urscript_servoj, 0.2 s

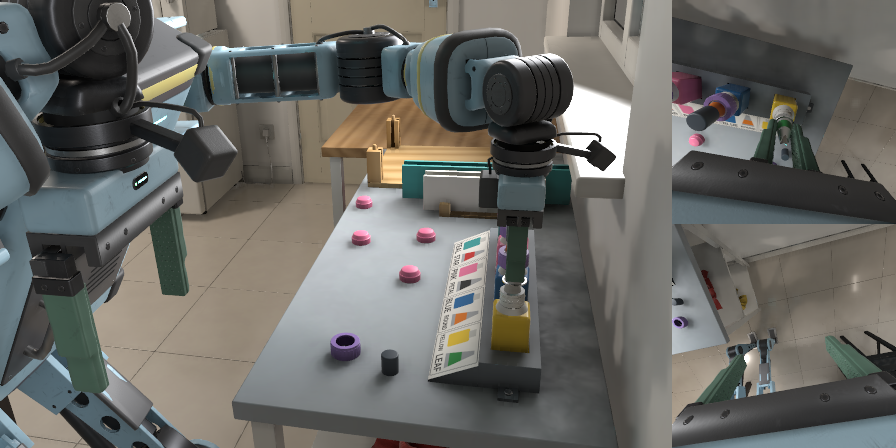R joints 134 72 -72 131 116 -110 65, 340 -314 271, 0 0 -100, 0 -100 0, 110. L joints 122 10 -87 62 91 -93 52, 613 49 142, 0 -1 -100, -2 -100 1, 20. Torso joints 368. Base. Camera 581 -666 515, -23 88 -41, 97 23 -5
servoj([2.3401, 1.2546, -1.2501, 2.2922, 2.0182, -1.9234, 1.1330]) # right
rq_move(0) # right
servoj([2.1236, 0.1669, -1.5229, 1.0897, 1.5806, -1.6265, 0.9059]) # left
rq_move(208) # left
set_torso([0.368])
set_base([0.000, 0.000, 0.0000])

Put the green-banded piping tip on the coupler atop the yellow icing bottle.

servoj([2.1152, 0.1680, -1.5249, 1.0929, 1.5751, -1.6196, 0.9077]) # left
rq_move(222) # left
